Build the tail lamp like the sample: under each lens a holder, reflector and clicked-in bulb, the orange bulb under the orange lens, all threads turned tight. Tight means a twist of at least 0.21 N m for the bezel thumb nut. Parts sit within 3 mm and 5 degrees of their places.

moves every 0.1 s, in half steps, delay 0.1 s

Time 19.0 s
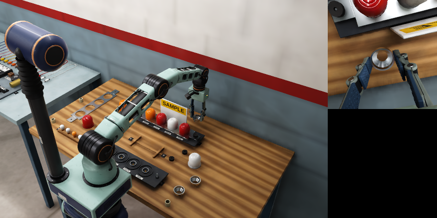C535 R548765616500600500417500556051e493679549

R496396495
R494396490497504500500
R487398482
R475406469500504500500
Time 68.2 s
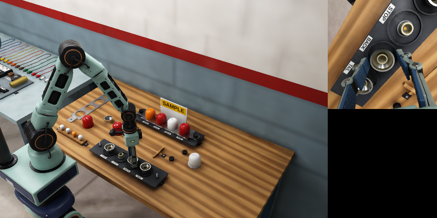C535 R465776535500600500472500596063e418632527

R489456526500498500509
R474458558
R462466584499496501500
R458474594
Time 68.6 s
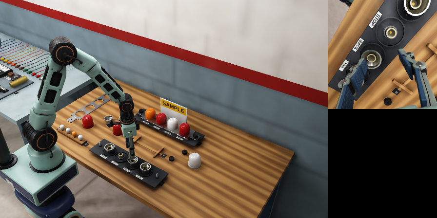C535 R461767544500600500471500596072e410628527

R455478596501496501500
R455482594501496501500
R456484595
R456488598501496499500
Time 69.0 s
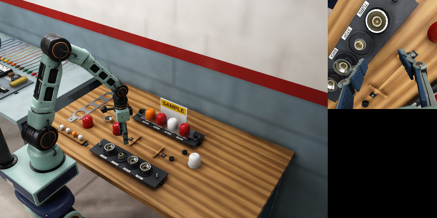C535 R450762568500600499468501595072e401628534

R455490597
R456492595501496501500
R456494598501496501500
R456500595501496501500
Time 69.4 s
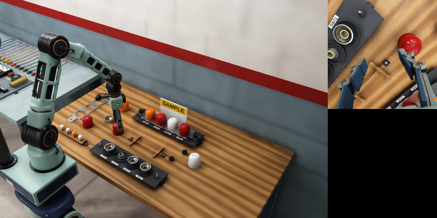C535 R441760587500600499465501594072e398629540

R455502596501496501500
R456506595
R458514594501496499500
R456522592
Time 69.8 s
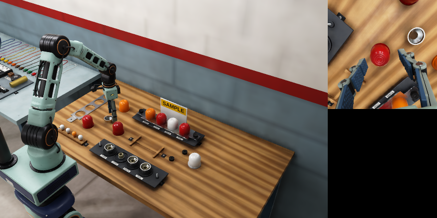C535 R431761608500600499463501593072e395635550

R458532588503496500500
R466544573501496501500
R474554558
R484556536503498500500
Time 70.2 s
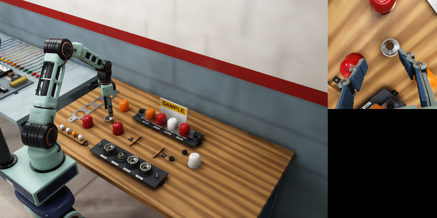C535 R422771627499600498460501592072e393647566

R493544517
R498520504
hold
hold
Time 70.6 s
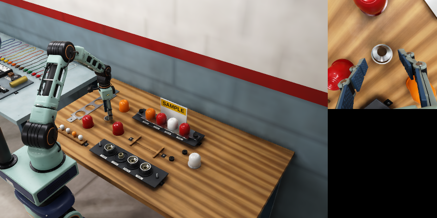C535 R421777629499600500460500591072e394650569

R501500499
hold
hold
R497512500
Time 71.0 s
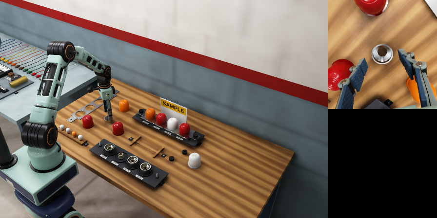C535 R421777629499600500460500592072e394650568

R496528498500498500500
R496534498
R499530499
R500520500
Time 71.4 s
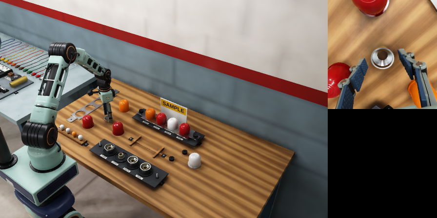C535 R421782629499600500459500591072e394652570

hold
hold
R500500500500500500475
hold
